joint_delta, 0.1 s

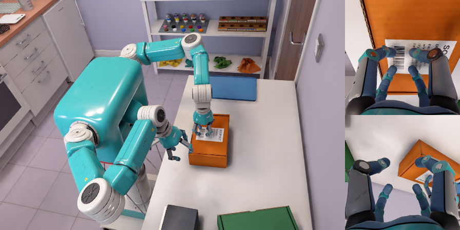R joints 92 70 -59 131 94 -85 6, 394 -181 184, 34 15 -93, 17 96 21, 59, tips 0 -36 123, 36 0 123, 0 36 123, -36 0 123. L joints 104 27 -83 86 -76 83 126, 442 4 90, 0 0 -100, 68 73 0, 34, tips 0 24 123, 24 0 123, 0 -24 123, -24 0 123. Torso joints 386. Base. Camera 592 -751 973, -25 66 -71, 96 24 -11

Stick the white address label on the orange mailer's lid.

R501498500500500499502501t500501500i500500500m500500500r500500500 L513547516548520517507505t500503500i503500500m500498500r497500501 B500500500
